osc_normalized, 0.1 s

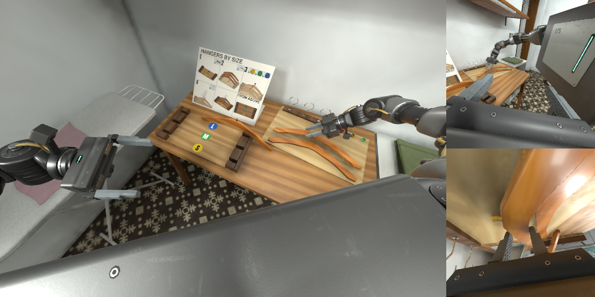R 487 -548 48, 32 59 -74, -88 48 0, 35. L 300 130 347, -20 -97 -12, -98 21 -6, 110. Base. Camera 119 -16 645, 52 -12 -84, -22 -97 0

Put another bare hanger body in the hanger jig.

[0.000, 0.063, 0.071, -0.028, -0.035, -0.015, 1.00, 0.000, 0.000, 0.000, 0.000, 0.000, 0.000, -1.00, 0.000, 0.000, 0.000]
